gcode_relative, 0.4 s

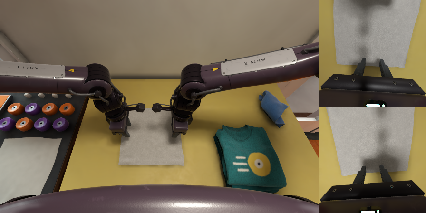R 397 -59 838, -1 11 -99, 100 0 -1, 40. L 398 133 838, 0 -10 -99, -100 0 0, 40. Base. Head 0 56. Camera 126 0 1416, 56 0 -83, 0 -100 0

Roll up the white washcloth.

T1 G91 G1 X56.6 Y-0.2 Z-9.1
T2 G91 G1 X60.2 Y-0.6 Z-9.1
